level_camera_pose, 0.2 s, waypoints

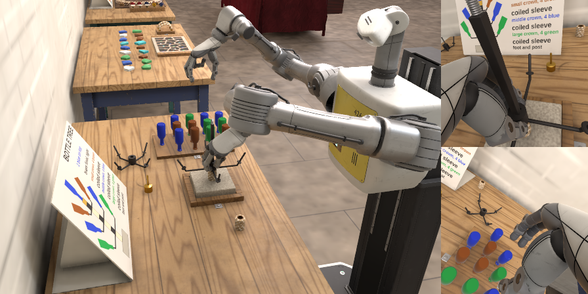R -57 543 1525, 1 100 -4, -98 0 -21, 62, tips 12 13 134, 26 93 135, 6 90 135, -11 43 71. L -20 716 1189, -27 93 25, 69 1 72, 20, tips 15 -27 134, 27 -62 136, 7 -64 135, -11 -46 60. Base. Camera 1577, 1 48 88, 100 -1 0
R486636631501600496402500479062t500500500i500500500m500500500r500500500 L495679547473593525569501572020t500500500i500500500m500500500r500500500 B500500500

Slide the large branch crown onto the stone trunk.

R478639626501600492402499481051t500503500i500489500m500495500r500500501 L495679547473593525569501572019t500501500i500499500m501500500r500501501
